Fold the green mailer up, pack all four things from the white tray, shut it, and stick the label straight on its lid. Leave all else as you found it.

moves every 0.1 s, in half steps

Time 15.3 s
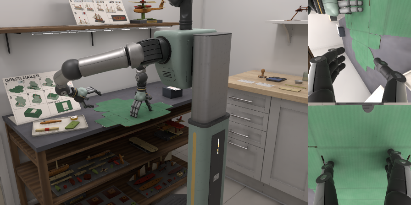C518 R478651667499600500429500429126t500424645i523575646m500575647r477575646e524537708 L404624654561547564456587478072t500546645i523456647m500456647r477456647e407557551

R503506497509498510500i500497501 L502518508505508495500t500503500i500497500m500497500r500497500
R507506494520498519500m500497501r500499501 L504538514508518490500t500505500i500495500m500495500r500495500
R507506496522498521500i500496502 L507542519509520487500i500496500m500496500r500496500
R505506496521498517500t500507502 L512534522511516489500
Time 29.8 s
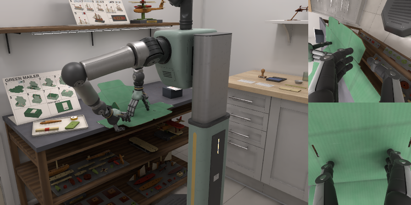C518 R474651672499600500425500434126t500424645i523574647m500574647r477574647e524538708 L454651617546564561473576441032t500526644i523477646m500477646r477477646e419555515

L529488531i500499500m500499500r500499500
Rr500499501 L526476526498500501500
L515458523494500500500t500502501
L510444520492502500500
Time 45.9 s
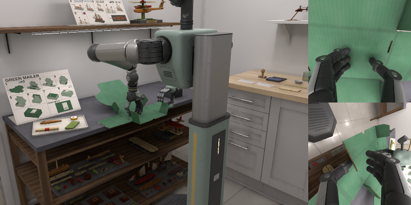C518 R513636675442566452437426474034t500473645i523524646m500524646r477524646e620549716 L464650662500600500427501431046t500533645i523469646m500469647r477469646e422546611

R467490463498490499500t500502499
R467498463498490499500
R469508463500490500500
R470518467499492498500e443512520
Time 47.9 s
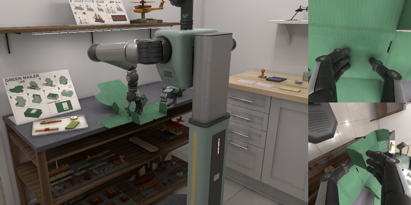C518 R519636672441566454438426474033t500474645i523524646m500524646r477524646e625548713 L464650662500600500427500431046t500533645i523469646m500469647r477469646e423546611

hold
R513486511t500497500i500503500m500503500r500503500 Lt500502501
R525474522t500494500i500507500m500506500r500506500
R525474522t500491500i500510500m500509500r500510500
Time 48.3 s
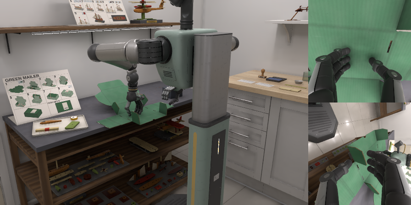C518 R522633675441566454438426474039t500471645i523528646m500528646r477528646e629546711 L464650662500600500427500431046t500533645i523469646m500469647r477469646e423546611

R519482516t500489500i500511500m500511500r500511500
R509490510502498499500t500488500i500512500m500512500r500512500
R501496504502498501500t500487500i500512500m500513500r500512500
R500500500505496503500t500487500i500512500m500513500r500512500
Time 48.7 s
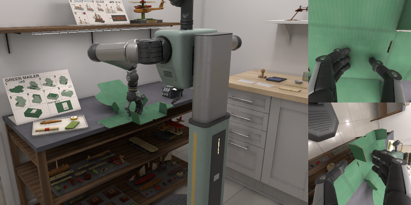C518 R524631677441566454439426472066t500458645i523541646m500541647r477541647e632545708 L464650662500600500427500431046t500533645i523469646m500469647r477469646e423546611

R500500500509496504500t500487500i500512500m500512500r500512500
R500500500514494506500t500487500i500512500m500512500r500512500
R500500500517492510500t500487500i500512500m500512500r500512500
R498500501520488511500t500487499i500512500m500512500r500512500
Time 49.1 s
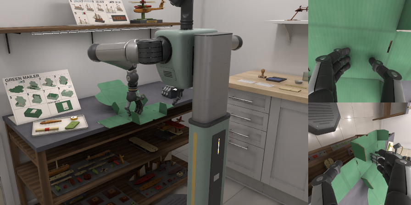C518 R524631678440568458445426461094t500444646i523555647m500556647r477555647e633545707 L464650662500600500427500431046t500533645i523469646m500469647r477469646e423546611

R496500501522486513500t500487500i500512500m500512500r500512500
R496500501527484515500t500487500i500511500m500512500r500512500
R498500501534482518500t500489500i500509500m500509500r500512499
R498500501539480521500t500491500i500510500m500508500r500509500 Lt500502500
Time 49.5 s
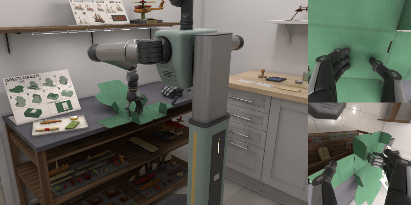C518 R524631678436569465461432438121t500430645i523569647m500569647r477570647e635544706 L464650662500600500427500431046t500533645i523469646m500469647r477469646e423546611

R498502501544476523500t500495500m500506500
R498504501549474528500t500495499r500502500
R498504501554470531500m500501500 Lr500499500
R496504501561466535500 Lt500501501
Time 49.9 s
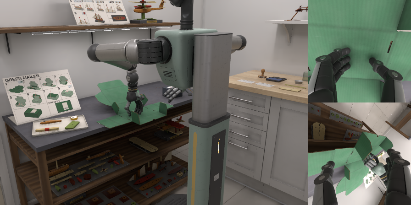C518 R523632679427565476490456411126t500425645i523574647m500574647r477574647e638544703 L464650662500600501427501431046t500533644i523469646m500469646r477469646e422546611

R496506501568462537500t500499500 Lm500499500
R497508503571462541500
R497508503574460542500
R497510503578456543500 Li500500501
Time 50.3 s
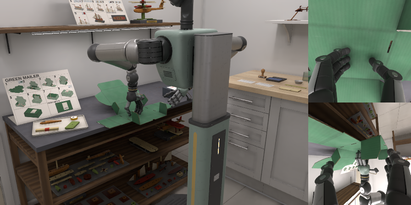C518 R522634680415551484525511404126t500424645i523574647m500574647r477574646e639546702 L464650662500600500427500431046t500533644i523469646m500469646r477469646e422546611

R495510504581456544500 Lm500500501
R495512505581458544500
R493512506578458543500 Lt500501502
R493512506574460542500
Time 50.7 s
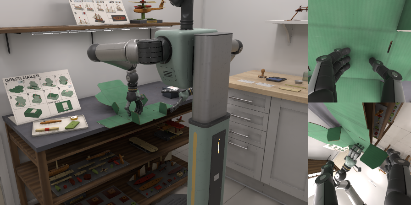C518 R521636682407531479537571440126t500424645i523574647m500574647r477574646e634551706 L464650662501600500427501431046t500533645i523469647m500469647r477469646e422546611

R491514506569462539500
R495508504542478524500
R498502499515492508500
R499500496
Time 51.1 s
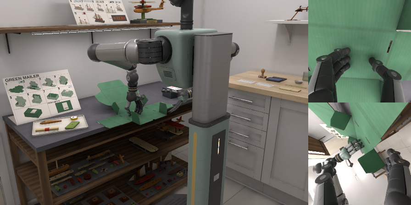C518 R520638682407523473532589466126t500424645i523574647m500574647r477574646e629556708 L464650662500600500427500431046t500533645i523469647m500469647r477469646e423546611

hold
Lt500502500
Rt500496498i500504498m500504498r500504498 Lm500500499
Rt500487492i500513493m500513493r500513493
Rt500479485i500522487m500522487r500523487
Rt500477482i500523485m500524484r500524484
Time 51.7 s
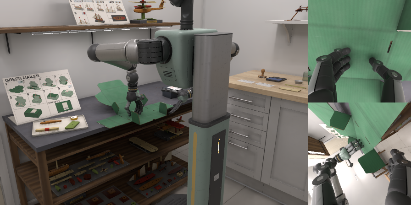C518 R520638682407523473532588466126t500416640i523585641m500584641r477584641e629556708 L464650662501600500427501431046t500533645i523469647m500469646r477469646e422546611

Rt500482485i500518487m500518487r500518487
hold
Lt500501501
Li500499500
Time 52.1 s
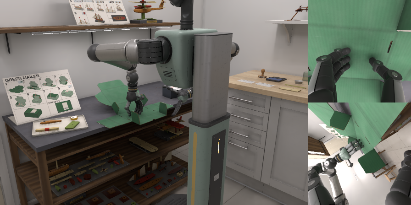C518 R520638682407523473532588466126t500399626i523602629m500601629r477601630e629556708 L464650662501600500427501431046t500533645i523469647m500469646r477469646e422546611

R496498495
R468496474
R438494446499498498500
R432492440
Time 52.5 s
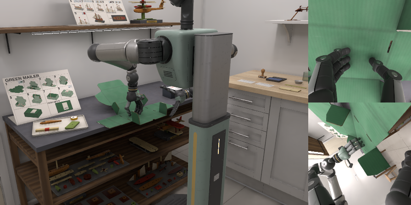C518 R514637677407523472532588466126t500398625i523602629m500602629r477601630e625559710 L464650662500600500427500431046t500533645i523469646m500469646r477469646e423546611

R445492449
R463492464
R478492479497502497500
R481490499487506489500
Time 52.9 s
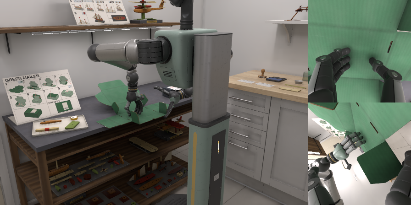C518 R505636669407525472534587465126t500398625i523602629m500603628r477601630e620564712 L463650662500600500427500431047t500533645i523469646m500469646r477469646e423546611

R479484516474512480500
R477480531461516469500
R473480538451520464500
R474482540449520464500
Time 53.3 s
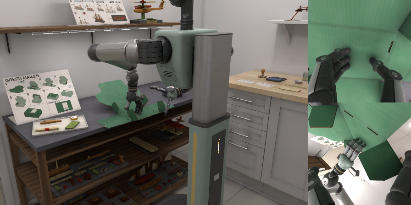C518 R501634675411538473546566440126t500398625i523603629m500603628r477601630e621559713 L463650662500600500427500432048t500534645i523470646m500469646r477469646e423546611

R476486540451520466500 Lt500499501
R478494541452522469500 Lm500500501
R481502543451522474500m500498501 Lt500498500
R482508542450524476500e480496512 Lt500497500i500497501m500499501
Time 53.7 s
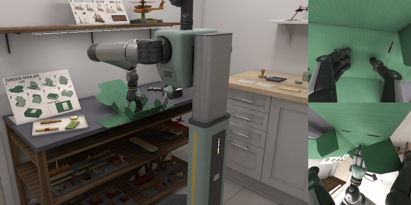C518 R497634684417547470547530417126t500398625i523603629m500602628r477601630e619556715 L464649662500600500427501432048t500535646i523470646m500470646r477469646e422546611

R482512540451524478500m500499501e476498513 Lr500499501
R483516538455520479500e475500513
R488522530461510479500 Lt500497500
R487524520470500481500 Li500499501r500501500
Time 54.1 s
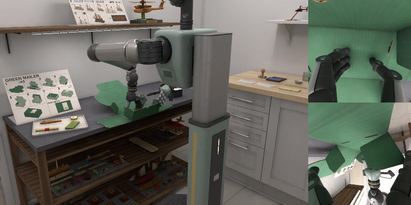C518 R495638691421549464538494408126t500398625i523603629m500604627r477601630e613556718 L463650662500600501427500431047t500533645i523468647m500469647r477468647e422546611

R483524513478490481500
R480524503482484480500i500499501 Li500500501
R477522500486480479500i500498501m500496503 Lt500497500
R478514496492478486500i500497502m500495504
